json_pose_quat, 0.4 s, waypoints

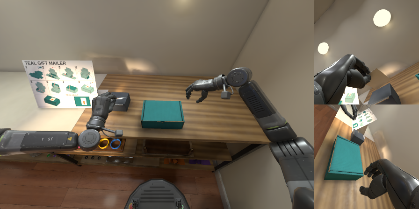R 513 -195 957, 11 10 -99, 49 86 15, 36, tips 15 21 125, 21 72 126, 4 72 125, -13 73 122, -28 75 109. L 488 218 979, 87 -6 -50, -50 3 -87, 0, tips 15 -41 123, 21 -53 125, 4 -52 125, -12 -49 121, -27 -51 109. Base. Head 0 45. Camera 96 1 1371, 67 0 -74, 0 -100 0
{"right": {"position": [0.513, -0.195, 0.957], "rotation": [0.042, 0.259, 0.963, 0.064], "gripper": 0.036, "thumb": [0.015, 0.021, 0.125], "index": [0.021, 0.072, 0.126], "middle": [0.004, 0.072, 0.125], "ring": [-0.013, 0.073, 0.122], "little": [-0.028, 0.075, 0.109]}, "left": {"position": [0.488, 0.218, 0.979], "rotation": [0.341, -0.593, 0.630, -0.367], "gripper": 0.000, "thumb": [0.015, -0.041, 0.123], "index": [0.021, -0.053, 0.125], "middle": [0.004, -0.052, 0.125], "ring": [-0.012, -0.049, 0.121], "little": [-0.027, -0.051, 0.109]}, "base": [0.000, 0.000, 0.000], "head": [-0.001, 0.784]}

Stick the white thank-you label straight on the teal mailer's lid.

{"right": {"position": [0.541, -0.185, 0.951], "rotation": [0.001, 0.140, 0.990, -0.001]}, "left": {"position": [0.484, 0.052, 0.987], "rotation": [0.347, -0.601, 0.624, -0.359], "thumb": [0.016, -0.050, 0.120], "index": [0.020, -0.047, 0.123], "middle": [0.005, -0.048, 0.124]}, "head": [-0.004, 0.784]}
